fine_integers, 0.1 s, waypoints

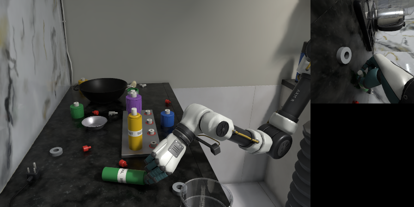R 618 -277 31, 49 -46 -74, 69 73 0, 4, tips 15 33 124, 16 60 125, 7 44 65, -10 41 58, -21 40 53. Base. Camera 904 256 503, -46 -81 -37, -87 50 0
61817,-27688,3100,9019,22616,-3506,394,1545,3327,12372,1555,6036,12488,673,4407,6522,-961,4098,5784,-2135,4026,5267,0,0,0

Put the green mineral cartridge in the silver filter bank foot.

61827,-27755,3760,9069,22684,-3454,0,1661,5000,11779,1764,4567,11963,673,4507,6322,-1061,4198,5584,-2129,4107,5185,-7,-42,1
